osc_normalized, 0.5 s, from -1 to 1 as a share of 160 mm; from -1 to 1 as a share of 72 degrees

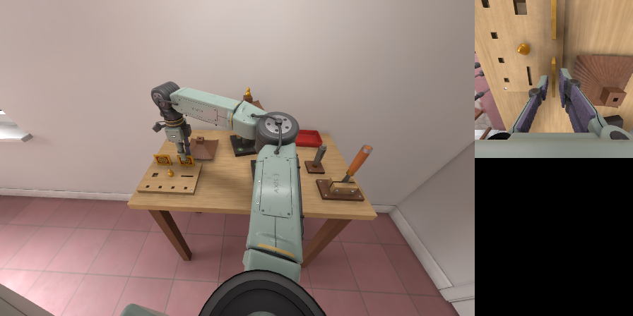R 649 403 86, 0 0 -100, 96 28 0, 20. Base. Camera 234 27 547, 69 24 -68, 33 -94 0

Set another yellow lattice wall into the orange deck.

[0.001, 0.000, -0.003, 0.000, 0.000, 0.000, 0.88, 0.000, 0.000, 0.000]
